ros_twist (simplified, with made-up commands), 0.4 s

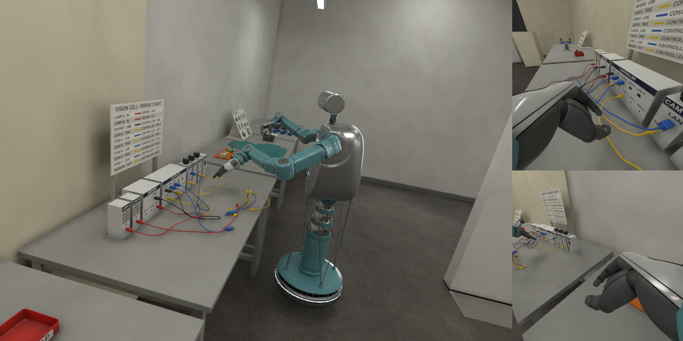R 517 -401 233, -22 63 -75, 94 34 0, 11, tips 15 28 124, 15 66 125, 6 43 74. L 630 371 127, 67 0 -74, 0 -100 0, 12, tips 15 -28 124, 15 -66 125, 6 -43 74. Base. Camera 155 1861 694, 16 -94 -31, -97 -22 14

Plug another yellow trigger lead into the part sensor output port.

right_twist: {linear: {x: 0.000, y: 0.000, z: 0.000}, angular: {x: 0.00, y: 0.00, z: 0.00}}
right_gripper: {position: 0.012}
right_thumb: {thumb_x: 0.000, thumb_y: 0.000, thumb_z: 0.000}
right_index: {index_x: 0.000, index_y: 0.000, index_z: 0.000}
right_middle: {middle_x: 0.000, middle_y: 0.000, middle_z: 0.000}
left_twist: {linear: {x: -0.020, y: -0.011, z: -0.002}, angular: {x: 0.00, y: 0.00, z: -0.15}}
left_gripper: {position: 0.013}
left_thumb: {thumb_x: 0.000, thumb_y: 0.000, thumb_z: 0.000}
left_index: {index_x: 0.000, index_y: 0.000, index_z: 0.000}
left_middle: {middle_x: 0.000, middle_y: 0.000, middle_z: 0.000}
cmd_vel: {linear: {x: 0.000, y: -0.001}, angular: {z: 0.000}}
